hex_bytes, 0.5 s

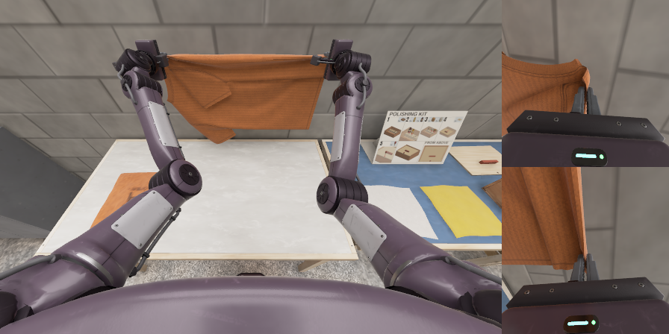R 283 243 705, 0 22 98, 0 -98 22, 4. L -326 246 709, 0 22 98, 0 -98 22, 5. Base. Head 0 52. Camera 783, 0 79 61, 100 0 0

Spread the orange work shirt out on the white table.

8007C19F3791809807FFF8087C09EA7977FA805FFF800800800800800
